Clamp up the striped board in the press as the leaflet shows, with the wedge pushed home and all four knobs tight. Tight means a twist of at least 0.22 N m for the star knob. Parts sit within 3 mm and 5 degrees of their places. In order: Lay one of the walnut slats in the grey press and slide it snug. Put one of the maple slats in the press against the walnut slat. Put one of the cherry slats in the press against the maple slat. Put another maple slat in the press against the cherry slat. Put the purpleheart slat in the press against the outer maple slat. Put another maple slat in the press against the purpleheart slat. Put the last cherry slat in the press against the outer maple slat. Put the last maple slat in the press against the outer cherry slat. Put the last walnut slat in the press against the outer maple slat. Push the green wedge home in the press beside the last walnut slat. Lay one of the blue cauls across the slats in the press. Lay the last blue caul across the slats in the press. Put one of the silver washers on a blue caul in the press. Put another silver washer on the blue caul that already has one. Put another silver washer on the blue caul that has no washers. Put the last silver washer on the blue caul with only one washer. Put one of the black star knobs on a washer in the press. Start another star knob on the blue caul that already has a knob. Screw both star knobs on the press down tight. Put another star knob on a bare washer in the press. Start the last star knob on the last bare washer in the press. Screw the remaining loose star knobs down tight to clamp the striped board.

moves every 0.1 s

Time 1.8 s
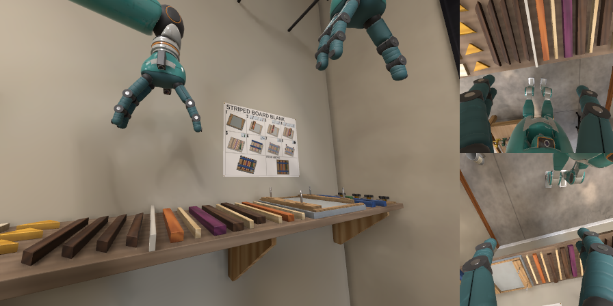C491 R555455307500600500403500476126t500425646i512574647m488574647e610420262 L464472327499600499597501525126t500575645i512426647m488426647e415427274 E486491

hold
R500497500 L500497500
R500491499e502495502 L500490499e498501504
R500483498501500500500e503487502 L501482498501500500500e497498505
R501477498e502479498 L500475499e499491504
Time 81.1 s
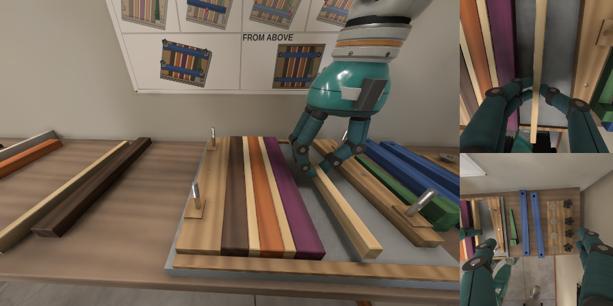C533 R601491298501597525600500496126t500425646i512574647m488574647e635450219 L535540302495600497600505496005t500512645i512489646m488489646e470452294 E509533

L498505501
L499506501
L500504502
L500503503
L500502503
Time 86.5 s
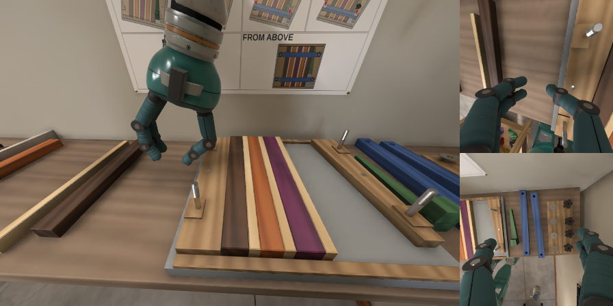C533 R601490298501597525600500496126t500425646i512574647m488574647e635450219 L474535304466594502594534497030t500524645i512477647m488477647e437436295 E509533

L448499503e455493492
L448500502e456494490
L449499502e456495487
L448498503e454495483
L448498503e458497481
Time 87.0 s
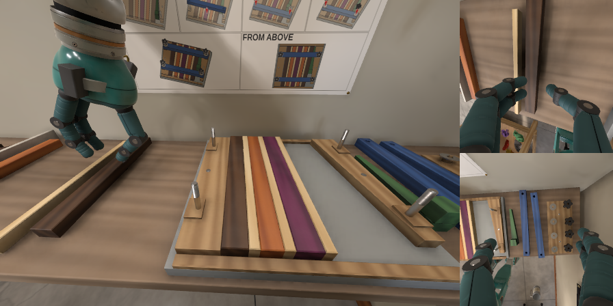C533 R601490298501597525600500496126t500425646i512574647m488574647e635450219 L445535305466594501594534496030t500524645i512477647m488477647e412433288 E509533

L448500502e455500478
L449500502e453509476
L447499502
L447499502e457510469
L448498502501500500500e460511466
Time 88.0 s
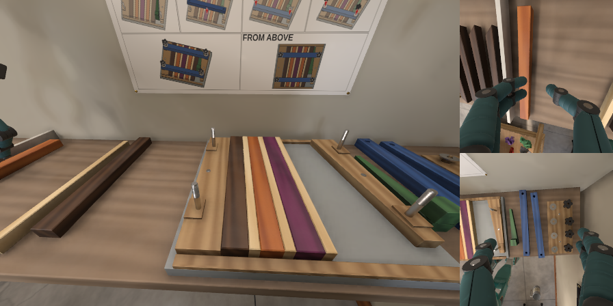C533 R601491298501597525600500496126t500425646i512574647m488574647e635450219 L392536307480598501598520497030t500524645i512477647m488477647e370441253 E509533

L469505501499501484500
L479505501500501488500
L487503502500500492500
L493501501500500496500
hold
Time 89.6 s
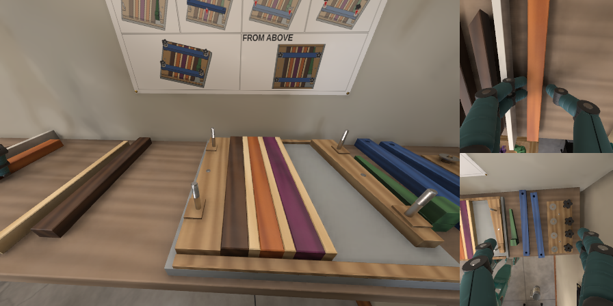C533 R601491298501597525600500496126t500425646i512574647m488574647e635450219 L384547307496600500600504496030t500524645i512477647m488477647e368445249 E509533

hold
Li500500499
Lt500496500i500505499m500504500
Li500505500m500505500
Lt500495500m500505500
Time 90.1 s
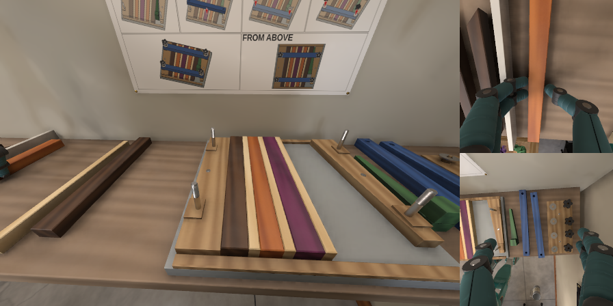C533 R601491298501597525600500496126t500425646i512574647m488574647e635450219 L384548306496600500600504496024t500522645i512480646m488481647e368445249 E509533

Lt500498500i500504500m500504500
Lt500488496i500508497m500509497
Lt500477489i500517493m500517493
L500499500t500471485i500521490m500521490
L500491500t500474487i500519491m500520491
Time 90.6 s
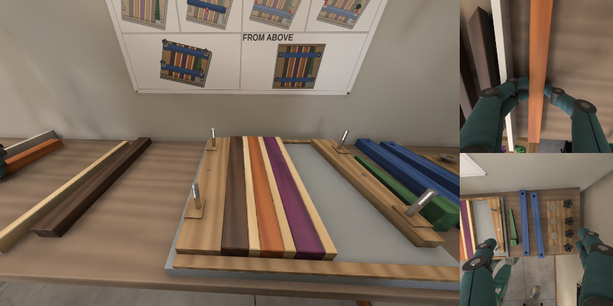C533 R601491298501597525600500496126t500425646i512574647m488574647e635450219 L384547306496600500600504496019t500519644i512483646m488483646e368445249 E509533

L503482500i500520492m500521491
L515475500
L530472499499500500500
L542478498
L550487498
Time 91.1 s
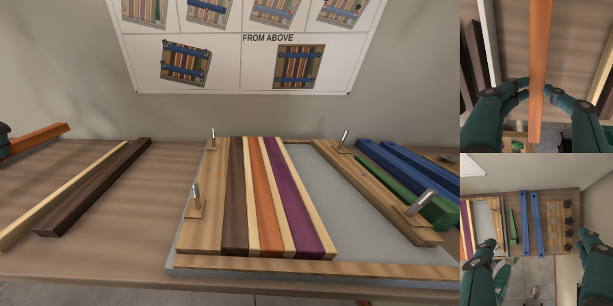C533 R601491298501597525600500496126t500425646i512574647m488574647e635450219 L398535306496600500600504496019t500519644i512483646m488483646e368443247 E509533

L553491498499500500500
L553491498
L553491498499500499500e519491529
L553492498
L553491498
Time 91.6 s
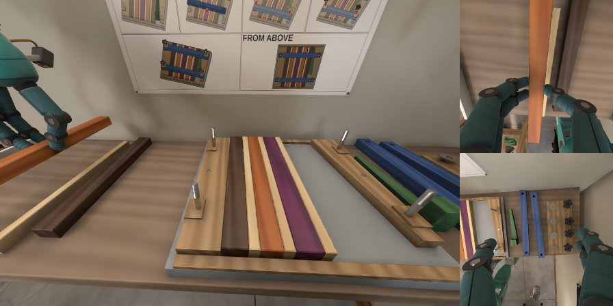C533 R601491298501597525600500496126t500425646i512574647m488574647e635450219 L426531305496600499600504496019t500519644i512483646m488483646e376439261 E509533

L553492497499500500500
L553491497e532491532
L553491497499500499500e535490530
L553491498499500499500e536492528
L552490498e539493526
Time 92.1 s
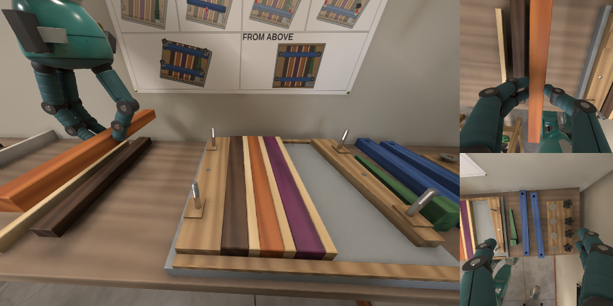C533 R601490298501597525600500495126t500425646i512574647m488574647e635450219 L455526304496600498600503496019t500519644i512483646m488483646e393435278 E509533

L553492497499500500500e542494525
L553492498e542495522
L554491498499500499500e544495519
L553494497e545498517
L552496498e546500514
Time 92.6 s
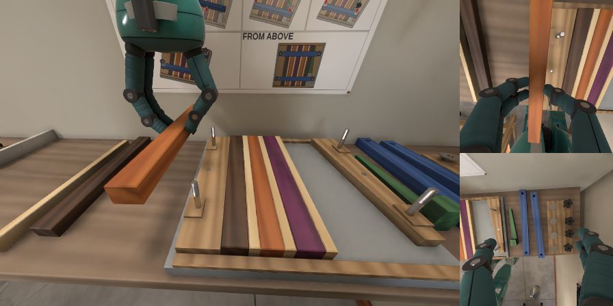C533 R601490298501597525600500496126t500425646i512574647m488574647e635450219 L484522303496600496600504496019t500519644i512483646m488483646e417432290 E509533

L553498498
L553503497
L552508497
L551512498
L550515498
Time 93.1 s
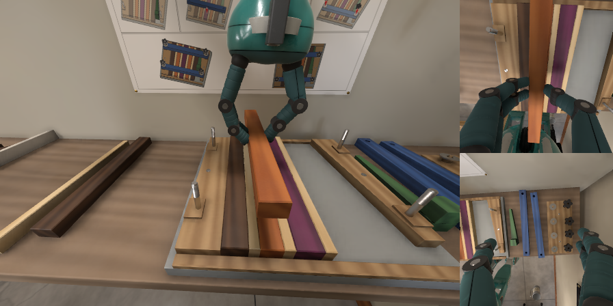C533 R601490298501597525600500495126t500425646i512574647m488574647e635450219 L512526303496600496600504496019t500519644i512483646m488483646e444437295 E509533

L550516498e549516499
L550516498e549517495
L548517498
L543519498
L528521498
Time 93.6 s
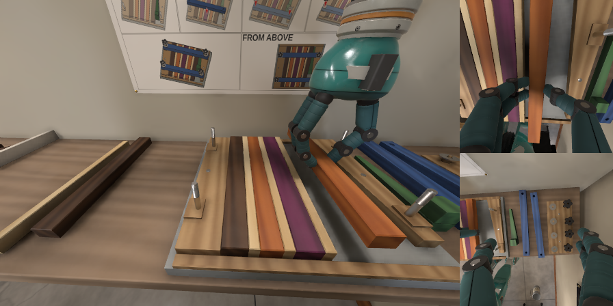C533 R601491298501597525600500495126t500425646i512574647m488574647e635450219 L537536302496600496600504496019t500519644i512483646m488483646e469448293 E509533

L512518500
L502511501
hold
L500500500
hold
Lt500475488
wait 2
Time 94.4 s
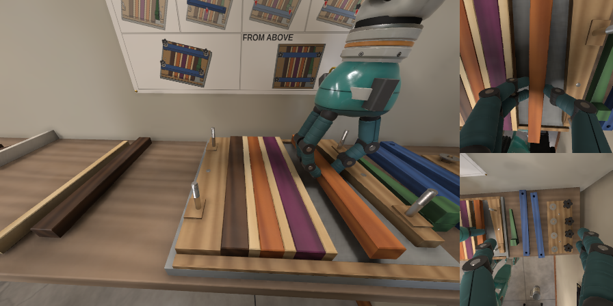C533 R601491298501597525600500496126t500425646i512574647m488574647e635450219 L539540302497600496600503496019t500519644i512483646m488483646e473452292 E509533

L499502500
L499504500
L499505501
L500504501
L500503502
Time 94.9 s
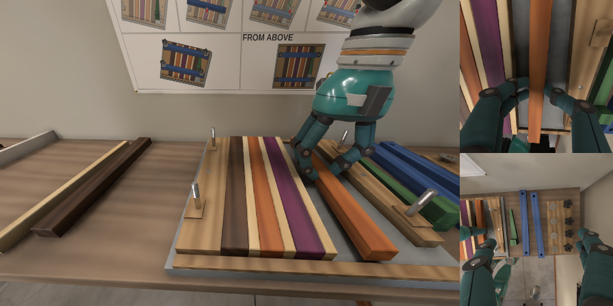C533 R601491298501597525600500496126t500425646i512574647m488574647e635450219 L538542302497600496600503496019t500519644i512483646m488483646e473453293 E509533

L500502502501500500500
L500502502502500500500
L500502500502500500500
L500503499502500500500
L500503499502500500500
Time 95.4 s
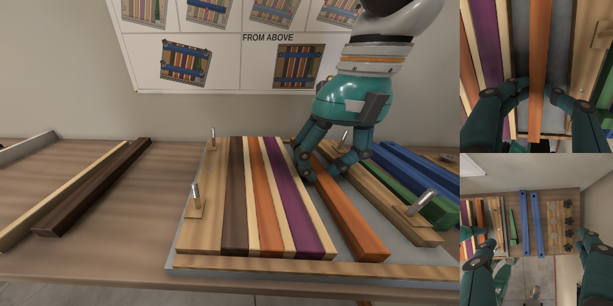C533 R601491298501597525600500496126t500425646i512574647m488574647e635450219 L538543303497600500600503496019t500519644i512483646m488483646e473453292 E509533

hold
hold
Lt500481492i500516494m500516494
Lt500493498i500505498m500506498
Lt500501500i500499500m500499500
Lt500502500i500498500m500498500
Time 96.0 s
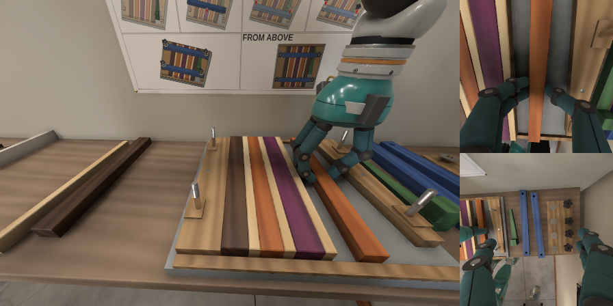C533 R601491298501597525600500496126t500425646i512574647m488574647e635450219 L538543303497600500600503496023t500521645i512481646m488482646e473453292 E509533

Lt500502500i500497500m500497500
hold
hold
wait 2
L500500500501500503500
L501499500501500507500
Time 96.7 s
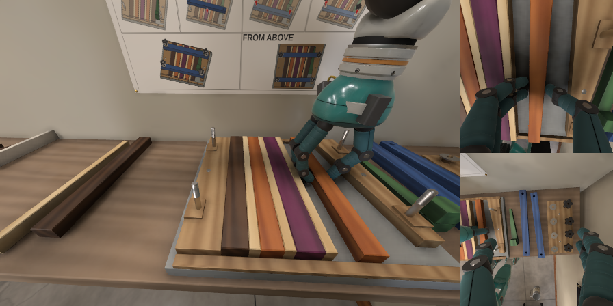C533 R601490298501597525600500496126t500425646i512574647m488574647e635450219 L538543303494600501600506496026t500522645i512479646m488479646e474453292 E509533

L503497500501500511500i500499500m500499500
L502496500500500514500
L496497500500500512500t500501500i500499500m500498500
L489499500500500507500i500499500
L483499501501500503500
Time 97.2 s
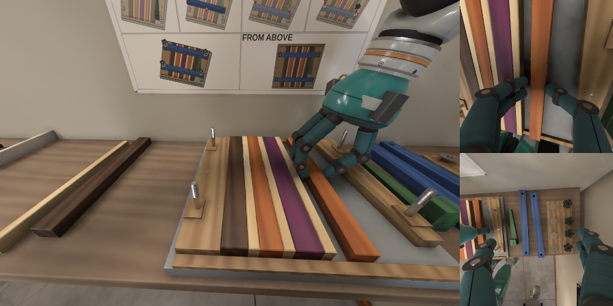C533 R601491298501597525600500496126t500425646i512574647m488574647e635450219 L536542303476597501597524496028t500523645i512478646m488478647e483455287 E509533

L481500501
L487501501
L494501500i500497501m500493502
L502498499i500496502m500497501
L506494499i500498501
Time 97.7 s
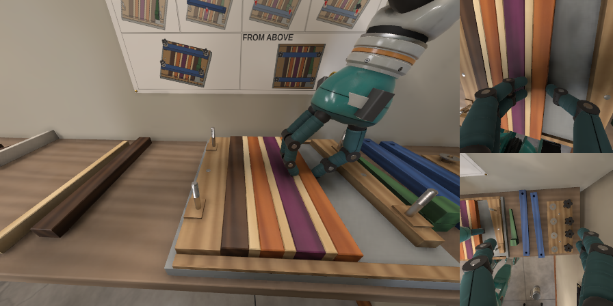C533 R601491298501597525600500496126t500425646i512574647m488574647e635450219 L532541303475597501597525496030t500524645i512477647m488477646e480453289 E509533

L506489500
L503486500
L501490500m500501500
L500496500
Lt500501500
hold
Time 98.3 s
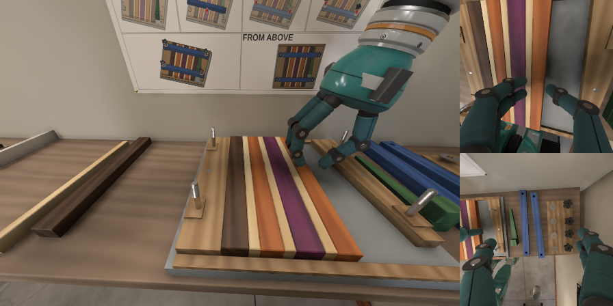C533 R601491298501597525600500496126t500425646i512574647m488574647e635450219 L533536303475597502597525496030t500524645i512477647m488477647e480450288 E509533

L499500500t500496500i500505500m500504500
L492500500m500505500
L483500500t500496500i500505500m500505500
L469499502t500499500i500501500m500501500
L456499502t500494498i500506498m500505498e464482512
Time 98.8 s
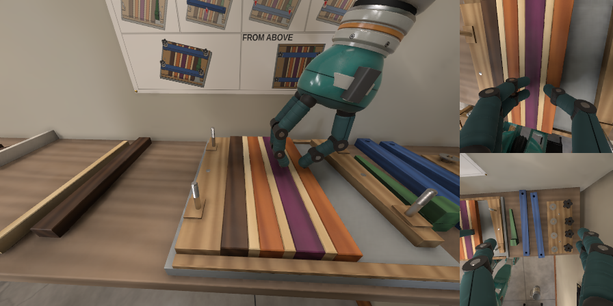C533 R601491298501597525600500496126t500425646i512574647m488574647e635450219 L523536303475597502597525496021t500520645i512482647m488482647e474447291 E509533

L450499502t500498500i500502500m500501500e459480511
L448499502t500496499i500504499m500504499
L449499502t500491497i500508498m500508498
L448498503t500501501i500499501m500499501
L448499503m500497501
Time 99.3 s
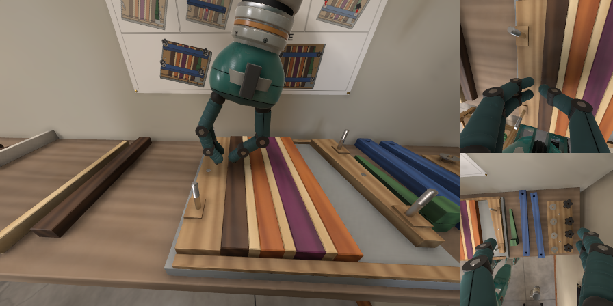C533 R601490298501597525600500496126t500425646i512574647m488574647e635450219 L496535304476597502597524496010t500514644i512487646m488487646e450438295 E509533

L448499502
L448499502e457489496
L449499502i500499500
L449499502
L449499502
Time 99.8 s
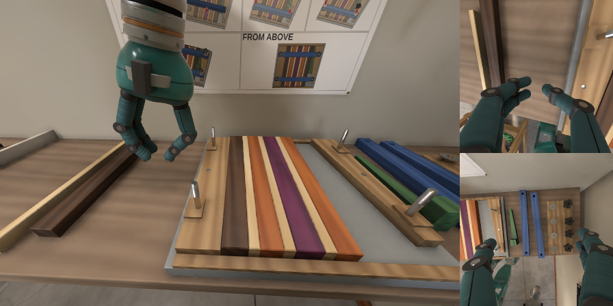C533 R601490298501597525600500496126t500425646i512574647m488574647e635450219 L468534304476597501597524496017t500518645i512484647m488484646e425433293 E509533

L448499502
L448499502e457495482
L448500502500501499500e455496478
L449501503500501496500e450500473
L453506502499502491500
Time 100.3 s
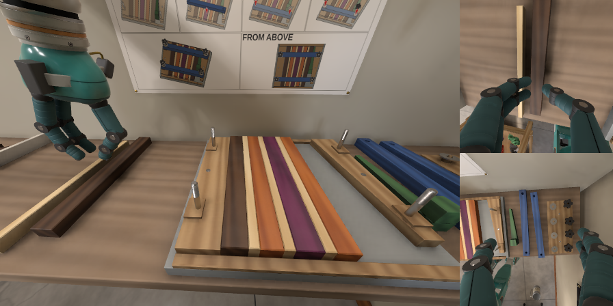C533 R601491298501597525600500496126t500425646i512574647m488574647e635450219 L440535305481598501598519495017t500518645i512484647m488484646e400432282 E509533

L460507502499503488500
L471507501499503489500e461514471
L484504501499502492500e474513480
L493502501
hold
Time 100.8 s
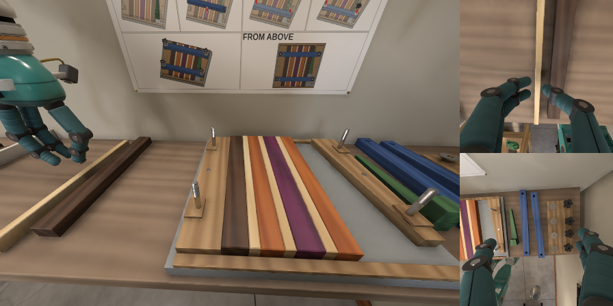C533 R601490298501597525600500496126t500425646i512574647m488574647e635450219 L430537305495600500600505491017t500518645i512484647m488484647e382438269 E509533

hold
hold
hold
L500505500500499500500
L501512499
L501518499501499500500
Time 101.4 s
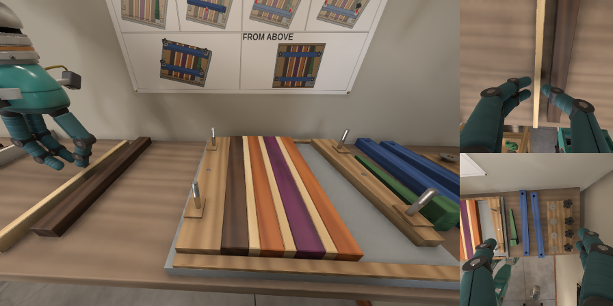C533 R601490298501597525600500496126t500425646i512574647m488574647e635450219 L430541305495600500600505492017t500518645i512484647m488484647e382439270 E509533

L500520500
L500518500
L500513500
L501507500
hold
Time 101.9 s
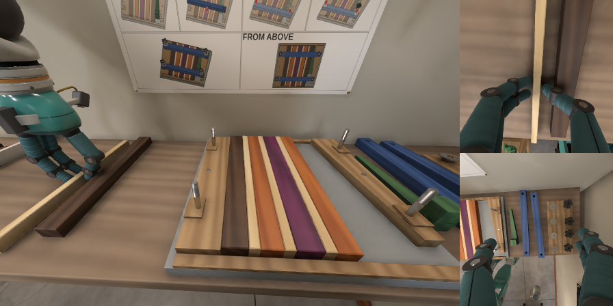C533 R601490298501597525600500496126t500425646i512574647m488574647e635450219 L430548305495600501600505493017t500517645i512484647m488484647e384443273 E509533

L500500500
hold
Lt500496500i500505500m500504500
Lt500495500i500506500m500505500
Lt500495500i500506500m500505500
Li500506500m500505500
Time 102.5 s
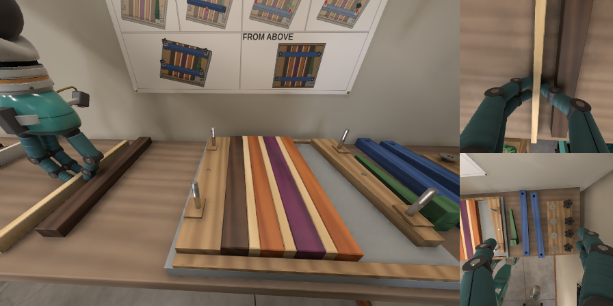C533 R601490298501597525600500496126t500425646i512574647m488574647e635450219 L430548305495600501600505493010t500514646i512488647m488488647e384443273 E509533

Lt500499499i500502499m500501500
Lt500486494i500511495m500510496
Lt500474486i500520490m500518491
Lt500467479i500526485m500525486
L500499500t500469480
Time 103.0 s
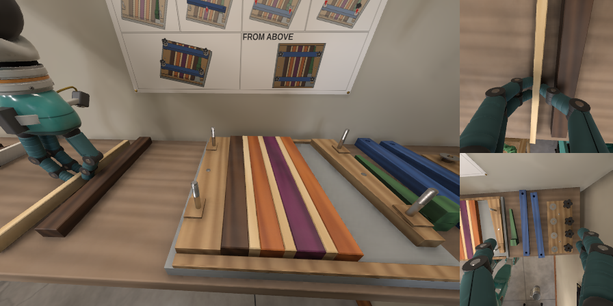C533 R601490298501597525600500496126t500425646i512574647m488574647e635450219 L430548305495600501600505493006t500512645i512489647m488489646e384443273 E509533

L500492500i500527486m500525487
L503483500
L513473499499499500500
L525469498
L537473498e521485513
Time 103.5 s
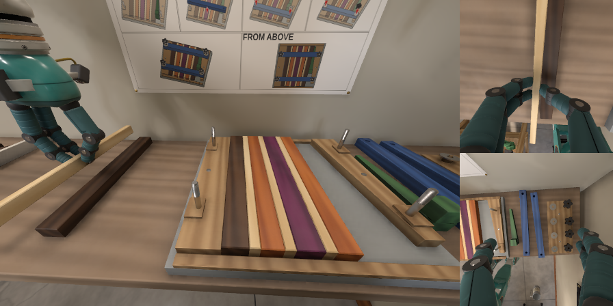C533 R601490298501597525600500496126t500425646i512574647m488574647e635450219 L437536305495600500600505494006t500512644i512489647m488489646e385439272 E509533

L546481498499500500500e530486521
L550484498498499500500e535489524
L550486498e536492523
L549485498499499500500e537492520
L550485498499499500500e539492518
